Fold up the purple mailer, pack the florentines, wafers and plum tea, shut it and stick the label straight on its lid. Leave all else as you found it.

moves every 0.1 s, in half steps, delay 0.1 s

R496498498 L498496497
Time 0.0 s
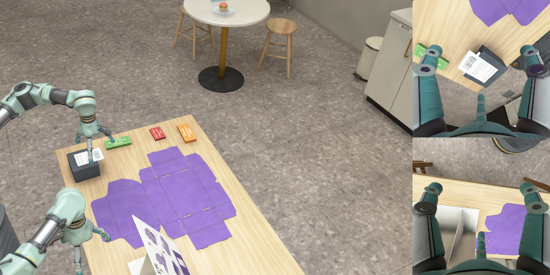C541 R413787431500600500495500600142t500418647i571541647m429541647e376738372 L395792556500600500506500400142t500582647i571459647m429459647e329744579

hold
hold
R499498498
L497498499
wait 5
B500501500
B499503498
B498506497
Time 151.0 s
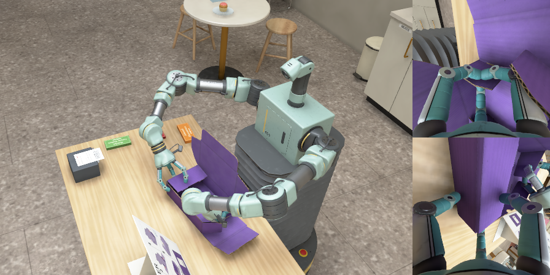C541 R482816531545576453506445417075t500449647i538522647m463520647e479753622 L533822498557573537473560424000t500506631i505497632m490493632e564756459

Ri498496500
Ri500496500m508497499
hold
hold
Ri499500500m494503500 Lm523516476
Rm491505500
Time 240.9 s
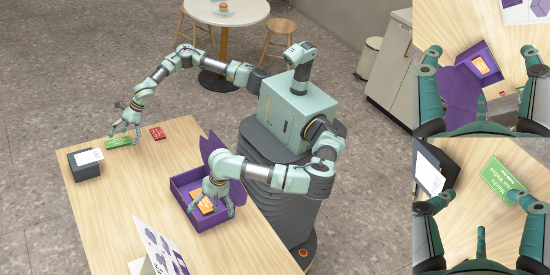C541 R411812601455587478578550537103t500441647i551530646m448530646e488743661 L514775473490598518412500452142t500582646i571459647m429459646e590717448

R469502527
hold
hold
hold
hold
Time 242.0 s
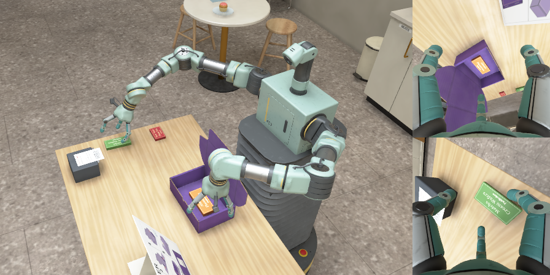C541 R407812604453586482580550532103t500441647i551530646m448530646e488743659 L515775473490598518412500452142t500582646i571459647m429459646e590717448

R502520499t500502499i496498500m504498500
R502542499t500510499i489494500m511494500
R502562499t500510500i489494500m511494500
R499562498t500509500i489494500m511494500
R500550500t500505500i490494500m510494500
R503534501t500504500i490494500m510494500
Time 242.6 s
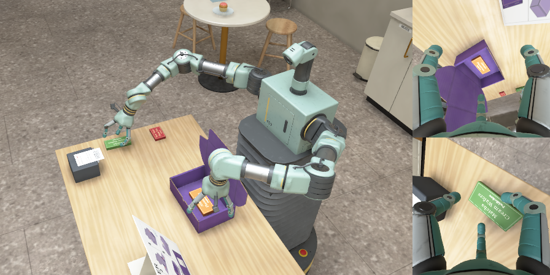C541 R407824603453586482580550532074t500452647i538522646m462522646e487749657 L514775473490598518412500452142t500582646i571459647m429459646e590717448

R503514501t500511500i500500501m504497500
Rt500511500i503502500
Rt500506499i489495498m510495498
Rt500513495i473485490m524487491
Rt500527489i458476478m539478479
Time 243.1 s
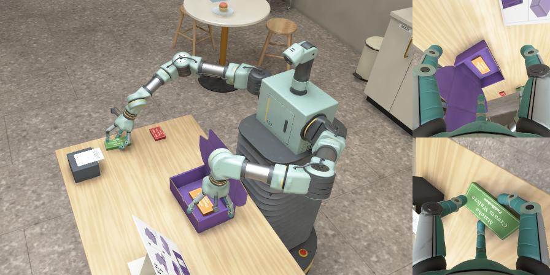C541 R407826604453586482580550531060t500463646i535519647m467518646e486750656 L515775473490598518412500452142t500582646i571459647m429459646e590717448

Rt500527489i458479476m541480477
Rt500490505i500505502m501505502
Rt500478510i500512503m500512503
Rt500473510i500514503m501514503
Rt500491502i498508501m502509501
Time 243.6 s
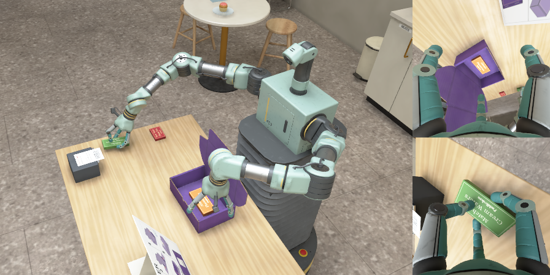C541 R407826604453586482580550532058t500465647i534516647m465516647e486750656 L515775473490598518412500452142t500582646i571459647m429459646e590717448

Rt500500499i495507500m505507500
R504494500i494505499m506506499
R504486500i494503499m506504499
R504472500t500501500i493501499m507502499
R503446501i492498498m507500499
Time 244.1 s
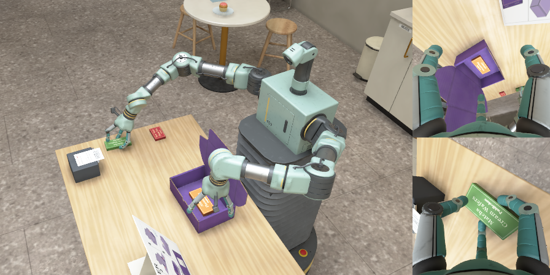C541 R407825604453586482580550532063t500464646i534523648m466523647e487749657 L515775473490598518412500452142t500582646i571459647m429459646e590717448

R503420501i492497498m508498499
R502402499i491496498m508497498
R503402498i491495498m509495498
R503428498i490495498m510495498
Ri489495498m510495498
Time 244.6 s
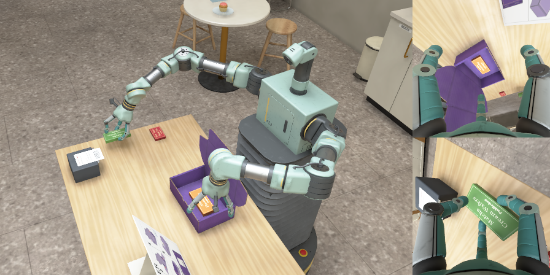C541 R407807604453586482580551531060t500465646i534520647m466521647e488742659 L515775473490598518412500452142t500582646i571459647m429459646e590717448

Ri489495497m511495497
Ri488496497m512495497
Ri488496497
Rm513496497
R509496495500498500500i487497497e499494494
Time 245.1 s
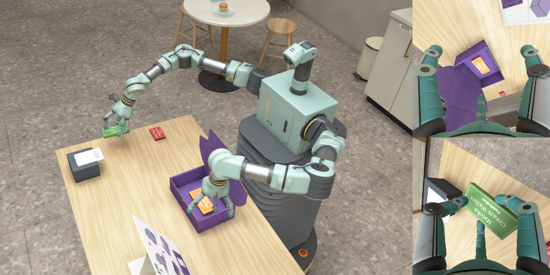C541 R407806604453586482580550531058t500465646i533518647m466518647e488741659 L514775473490598518412500452142t500582646i571459647m429459646e590717448

R538496469500484500500m514497497
R571496438500470500500i486498497
R594494416500458500500i485498497m515497497
R602490409500454500500
R603484406500454500500i484498497m516497497
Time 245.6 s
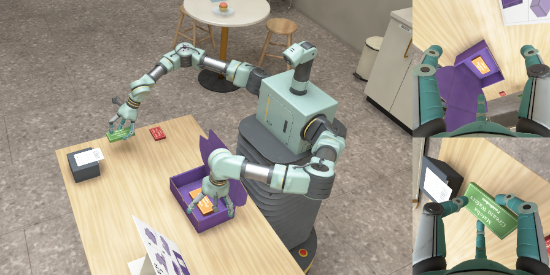C541 R418806593457586474574550545057t500465646i533517647m467517647e489740662 L515775473490598518412500452142t500582646i571459647m429459646e590717448

R603482406500454500500i484498496e495486487
R603478406499454498500i483498496m517498496
R601478407499454498500
R601476407499454498500i482497496
R602476409500456500500m518498496
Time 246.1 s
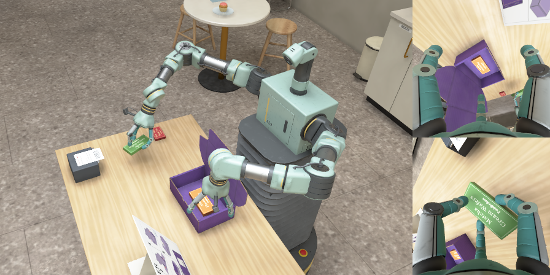C541 R442802571469586460552550569057t500465646i533518647m467517647e488737659 L515775473490598518412500452142t500582646i571459647m429459646e590717448

R601476407500454500500i481497495
R601476407500454500500m519498495e481482446
R601478407499452498500i480498495e479484440
R602482409499454498500m520498495e480482433
R600486410499452498500i479497495
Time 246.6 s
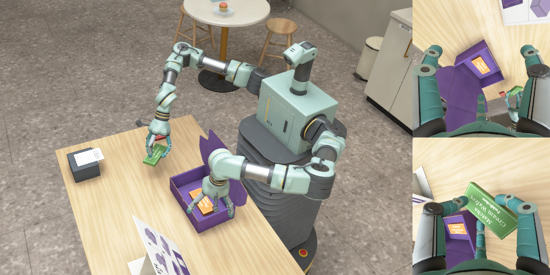C541 R464798551485586452525550583057t500465646i533518647m467518647e484734648 L515775473490598518412500452142t500582646i571459647m429459646e590717448

R600492410500452500500
R600498413500452500500i478497494m521498494
R601506414500452500500
R600516417499452498500m522498494
R596526419497452499500i477497493
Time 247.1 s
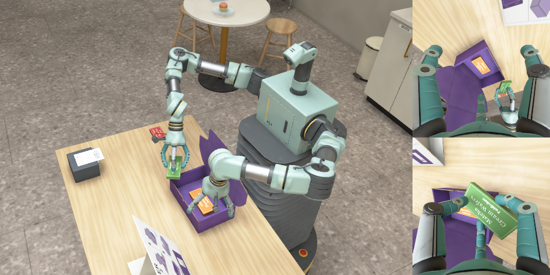C541 R486799532503587450495550587057t500465646i533518647m467518647e481733630 L515775473490598518412500452142t500582646i571459647m429459646e590717448

R596536422497452499500m522498493e491524401
R593546425498452501500i476497493m523497493
R593560430500452500500
R587568438500456500500
R561564458500470500500i475497493m524497493
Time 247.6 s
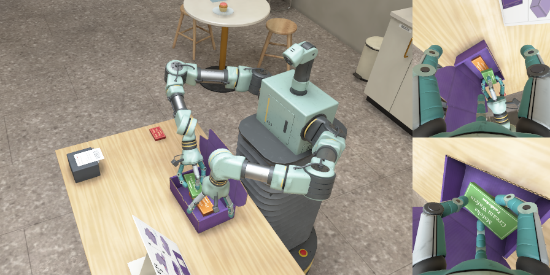C541 R505808517519587454467550580057t500465646i533518647m467518647e480740609 L515775473490598518412500452142t500582646i571459647m429459646e590717448

R530552480
R508542498i475496492m524497492
R502538503i474496492m525497492
R503526505
hold
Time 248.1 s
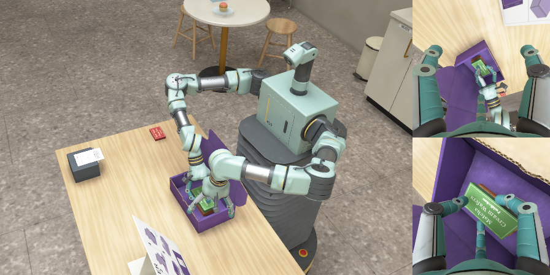C541 R511820513523587456460550577057t500465646i533518647m467518647e480747604 L515775473490598518412500452142t500582646i571459647m429459646e590717448

Ri473496491m526497491
R501498502
hold
Rt500495500i476498492m522500492
Rt500487500i484503495m515505495
Rt500479500i493509497m506510497
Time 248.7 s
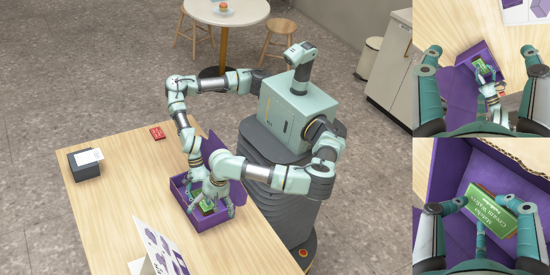C541 R511821513523587456460550577059t500462647i532518647m467519646e480747604 L515775473490598519412500452142t500582646i571459647m429459646e590717448

Rt500482500i498510498m502510499
Ri501509499m500509499
Ri502508500m498509500
Rt500499500i504507500m494505501
Ri506505500m492502501
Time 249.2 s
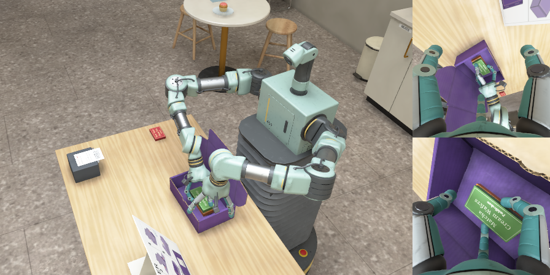C541 R511820513523587456460550577087t500442647i535532646m464533645e480747604 L515775473490598519412500452142t500582646i571459647m429459646e590717448

Ri511499501m490499501
Ri511497501m490496501
Ri509495501m492496500
hold
Ri503498500
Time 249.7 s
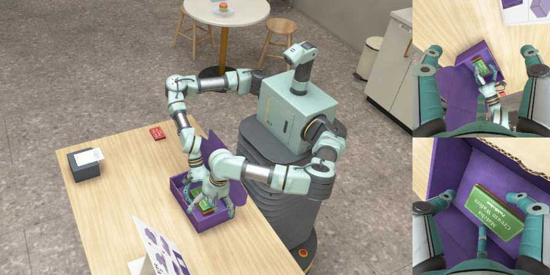C541 R511821513523587456460550577099t500442647i549529647m450530646e480747604 L515775473490598519412500452142t500582646i571459647m429459646e590717448

Rm499499500
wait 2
R503496501
R503486501
R504470502
R502444503
R502422503
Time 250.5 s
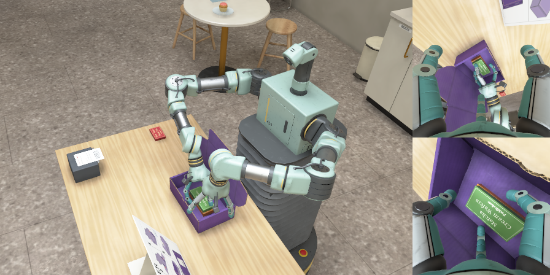C541 R511818513523587455460550577100t500442647i550529647m449529646e480745605 L515775473490598519412500452142t500582646i571459647m429459646e590717448

R501400502
R498396508
R475420540
R450456577
R431486609e495498616
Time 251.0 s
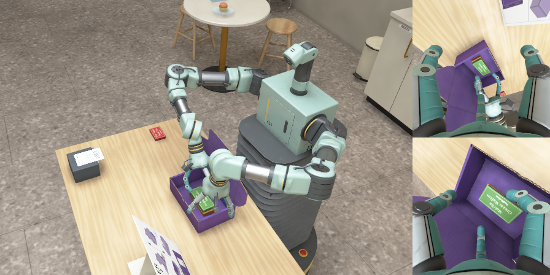C541 R507799518523587456460550577100t500442647i550529647m449529646e480735613 L515775473490598519412500452142t500582646i571459647m429459646e590717448

R427498621e501506622
R430502623499502498500e508508622
R435506623
R439508623
R440512625
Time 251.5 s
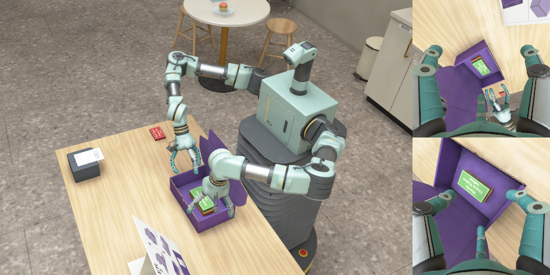C541 R493799542523586455461551577100t500442647i550529647m449529646e482736641 L515775473490598519412500452142t500582646i571459647m429459646e590717448

R443514625
R444516627501502502500
R448518627
R448518627
R450520626502502499500
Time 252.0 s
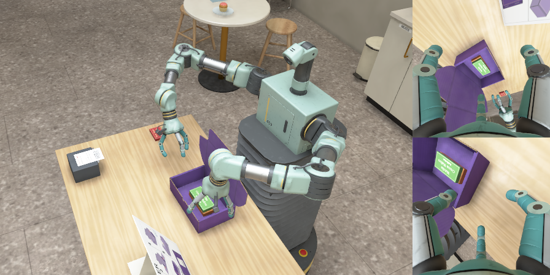C541 R480803569522586454461551577100t500442647i550529647m449529646e490741664 L515775473490598518412500452142t500582646i571459647m429459646e590717448

R449520624e540512565
R450520626e542508561
R448520627
R448520627501502502500
R447518625
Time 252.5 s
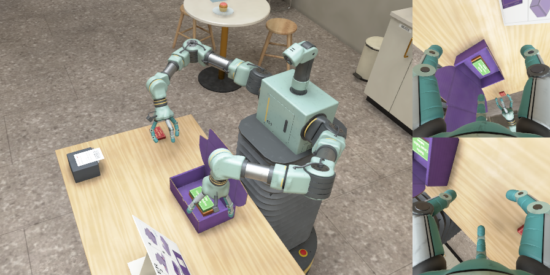C541 R468808596522586454462551577100t500442647i550529647m449529646e500744678 L515775473490598518412500452142t500582646i571459647m429459646e590718448

R446518623
R450516617
R464512581
R484504540500500500500
R498498508
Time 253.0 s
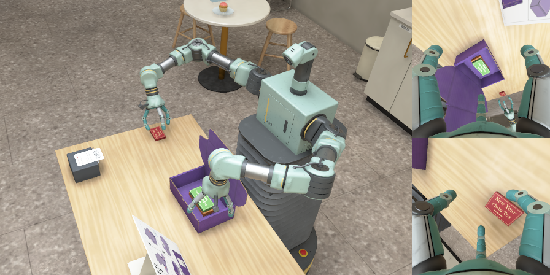C541 R457812620522586454463551578100t500442647i550529647m449529646e504746683 L514775473490598518412500452142t500582646i571459647m429459646e590718448

hold
hold
R500520504t500504500i496498500m504498500
R496542509501502502500t500512500i490494500m511494500
R495562515i490494500m511494500
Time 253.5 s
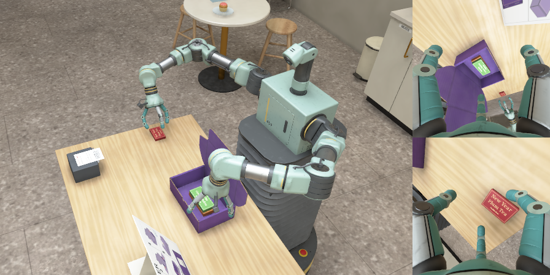C541 R457814620522586454463551578096t500444647i548528647m451528646e503747682 L515775473490598518412500452142t500582646i571459647m429459646e590718448

R494562513t500508500i490494500m511494500
R496550509t500507500i490494500m511494500
R500534504500500500500t500511500i490494500m510494500
R503514501t500511500i496497500m504498500
Rt500505500i500501500m500501500
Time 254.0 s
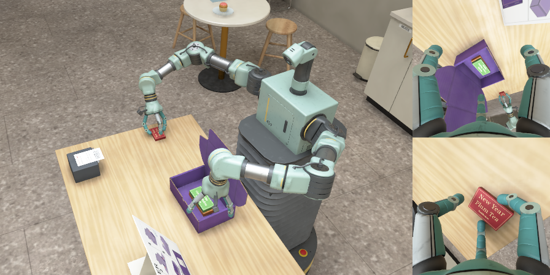C541 R455826623521586454463551578062t500461647i535519647m467518647e502750681 L514775473490598518412500452142t500582646i571459647m429459646e590718448

Rt500502499i495499499m505498499
Rt500510497i482491495m517491495
Rt500521492i469483487m530483487
Rt500527488i461479479m538480479
Rt500492503i497503501m502503501
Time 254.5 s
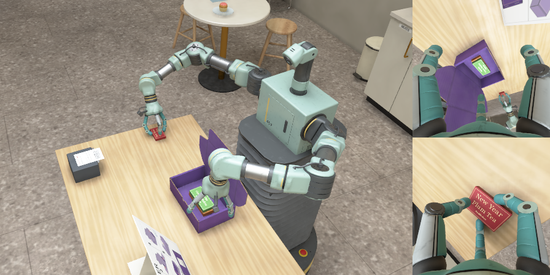C541 R455826623521586454463551578043t500479642i532510645m468510645e502750681 L515775473490598518412500452142t500582646i571459647m429459646e590718448

Ri497510502m501509502
Ri497513503m501512503
Rm503507501
Ri494504499m506506500
Rm507505499
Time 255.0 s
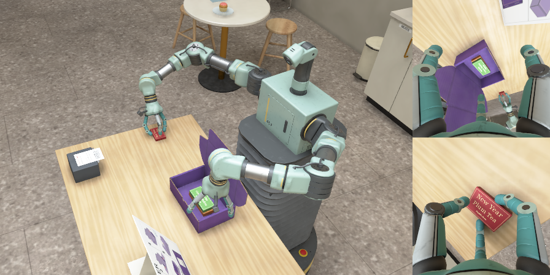C541 R455826623521586454463551578057t500467646i533518648m466518648e502750681 L515775473490598518412500452142t500582646i571459647m429459646e590718448

R503486501i493502499m508503499e496490498
R503472501i492500499m509502499
R502444499i492499498m509500498
R503422498i491497498m510498498
R503404498i490497498m510497498
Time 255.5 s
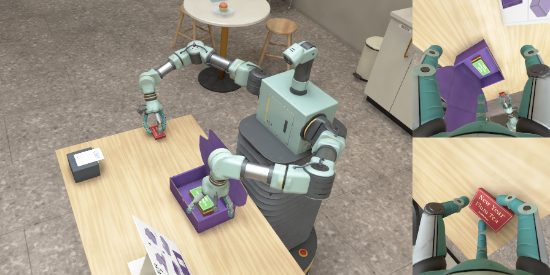C541 R455821623521586454464551578059t500466646i533521648m467522648e503747682 L514775473490598518412500452142t500582646i571459647m429459646e590717448

R503402498i489496497m511496497
R502430499i488496497m511495497
R502462499i488496497m512495497
Ri487496497m512495497
Rm513496497
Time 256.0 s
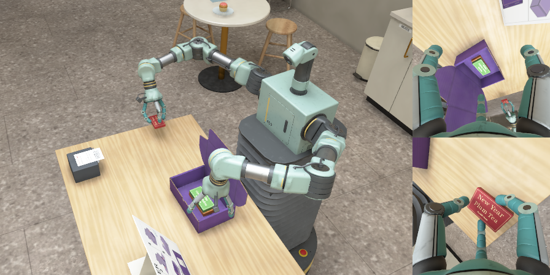C541 R455806623521586454463550578057t500466646i533519647m467519647e505744684 L515775473490598518412500452142t500582646i571459647m429459646e590717448

Ri486496497m514496497
Ri486496497
R508496493i485496496m515496496
R524494461i484497496m516497496
R541490423i484497496m516497496
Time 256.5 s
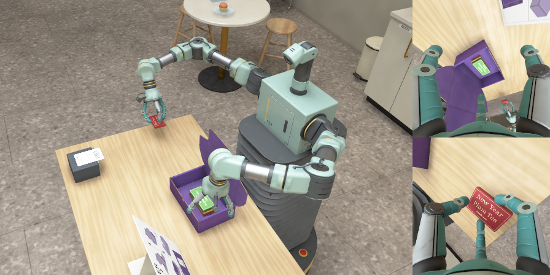C541 R456806621521586454463550578055t500466646i533517647m467517647e505744684 L515775473490598518412500452142t500582646i571459647m429459646e590717448

R555486392i483497496m517497496
R559482383500498500500e473486469
R561482382i482497496m518497496
R559480383
R560480384i481497495m519497495
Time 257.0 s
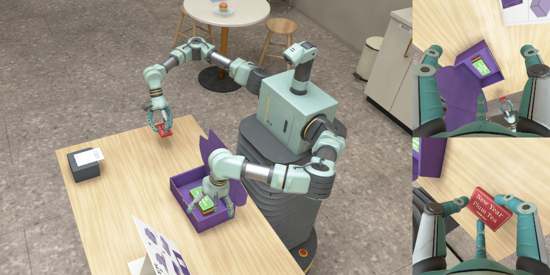C541 R467804600522587455463550578055t500466646i532517647m467517647e500742678 L515775473490598518412500452142t500582646i571459647m429459646e590717448

R559480385500498500500
R558482384i480497495m520497495
R557484382e453482426
R559486383i479497494m521497494e453482419
R559486383498498501500e454484413
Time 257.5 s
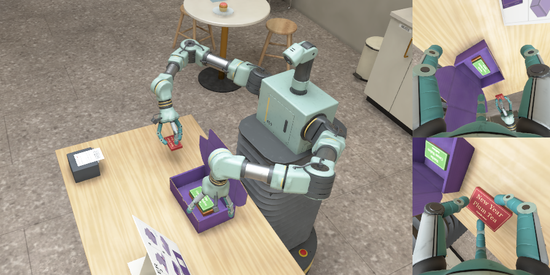C541 R479800575522587455462550578055t500466646i532517647m468517647e491739664 L515775473490598518412500452142t500582646i571459647m429459646e590717448

R559490383i478497494m522497494e456486403
R559494383e458490395
R559500383m523496493e462492390
R559504385i477497493e467496383
R559510385499498498500i476497493m524496493e472500380
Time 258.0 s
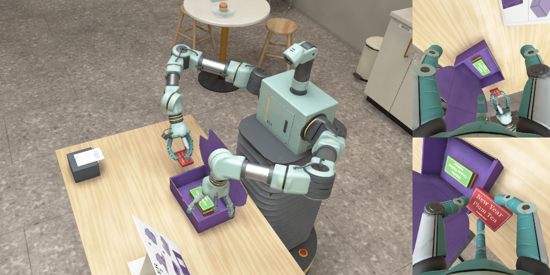C541 R493800547522587455461550577055t500466646i532517647m468517647e482736642 L515775473490598518412500452142t500582646i571459647m429459646e590717448

R560514387
R560524387498498501500i475497493m525497493
R561530389498498501500
R558538393i475497492m526497492
R556542401i474497492
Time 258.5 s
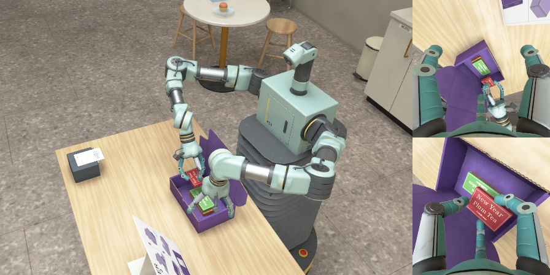C541 R505805524523586456460550577055t500466646i532517647m468517647e480738616 L515775473490598518412500452142t500582646i571459647m429459646e590717448

R540544433
R522542466i473497492m527496492
R506542494m527496491
R500538504i472497491m528496491
R500526504
